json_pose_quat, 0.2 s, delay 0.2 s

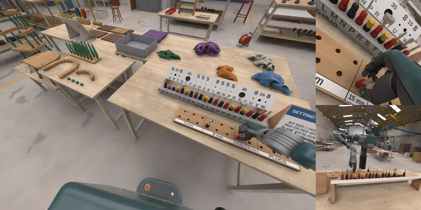R 442 -368 60, 1 0 -100, 97 -22 1, 21, tips 15 28 124, 24 63 126, 7 65 126, -10 40 66, -22 40 59. Base. Camera 125 10 616, 60 14 -79, 22 -98 0
{"arm": {"position": [0.442, -0.368, 0.060], "rotation": [0.003, 0.783, 0.623, 0.001], "gripper": 0.021, "thumb": [0.015, 0.028, 0.124], "index": [0.024, 0.063, 0.126], "middle": [0.007, 0.065, 0.126], "ring": [-0.010, 0.040, 0.066], "little": [-0.022, 0.040, 0.059]}, "base": [0.000, 0.000, 0.000]}

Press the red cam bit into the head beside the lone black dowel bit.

{"arm": {"position": [0.442, -0.368, 0.039], "rotation": [0.006, 0.783, 0.623, -0.001], "gripper": 0.011, "thumb": [0.015, 0.029, 0.124], "index": [0.024, 0.053, 0.126], "middle": [0.007, 0.059, 0.125], "ring": [-0.010, 0.040, 0.065]}}
